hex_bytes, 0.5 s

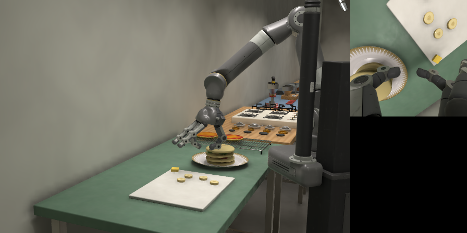R 126 417 1629, -15 99 -6, -92 -17 -36, 37, tips 0 -31 157, 30 125 157, 0 29 160, -30 124 157. Base. Camera 510, 0 17 99, 100 -1 0

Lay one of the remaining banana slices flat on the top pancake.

B10B859AF8EF780C1FC19800800800800800800800800800800800800800800800
